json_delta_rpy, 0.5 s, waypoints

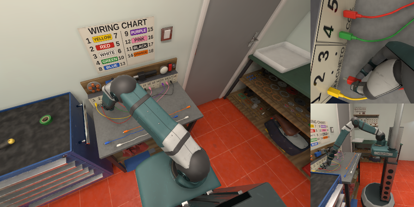R 657 353 56, 54 73 -43, 4 -53 -85, 0, tips 16 36 124, 16 57 125, 6 45 63. Base. Camera 11 150 828, 57 -19 -80, -32 -95 0

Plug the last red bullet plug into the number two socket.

{"arm": {"position": {"x": 8.5, "y": -0.8, "z": -7.8}, "rotation": {"roll": 0.0, "pitch": 0.0, "yaw": -0.1}, "thumb": {"thumb_x": 1.0, "thumb_y": 7.0, "thumb_z": -2.0}, "index": {"index_x": 1.0, "index_y": -8.5, "index_z": -2.5}, "middle": {"middle_x": -0.1, "middle_y": -0.7, "middle_z": 0.5}}, "base": {"forward": 0.1, "left": 0.0, "turn_left": 0.0}}
